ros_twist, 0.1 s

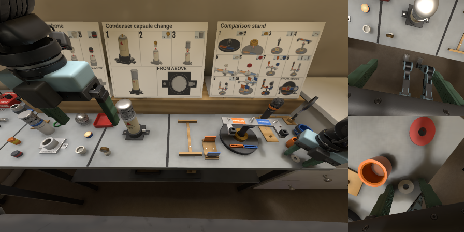R 404 -478 12, 1 0 -100, -71 -70 -1, 51. L 383 199 262, 0 0 -100, 0 -100 0, 110. Base. Head 1 49. Camera 218 1 464, 66 1 -75, 2 -100 0

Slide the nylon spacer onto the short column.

right_twist: {linear: {x: 0.000, y: 0.000, z: 0.000}, angular: {x: 0.00, y: 0.00, z: 0.00}}
right_gripper: {position: 0.011}
left_twist: {linear: {x: 0.000, y: 0.000, z: 0.000}, angular: {x: 0.00, y: 0.00, z: 0.00}}
left_gripper: {position: 0.110}
cmd_vel: {linear: {x: 0.000, y: 0.000}, angular: {z: 0.00}}
head: {pan: 0.00, tilt: 0.00}
